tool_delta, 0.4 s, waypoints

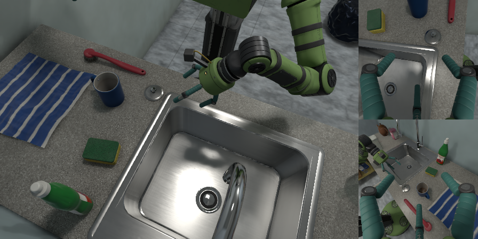R -255 326 516, 39 50 -77, -70 -39 -60, 102. L 26 554 374, -63 78 6, -13 -18 98, 102. Camera 1572, 1 89 46, 100 -1 0

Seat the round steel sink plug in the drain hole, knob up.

R500500500500500500501 L523586589527481548500
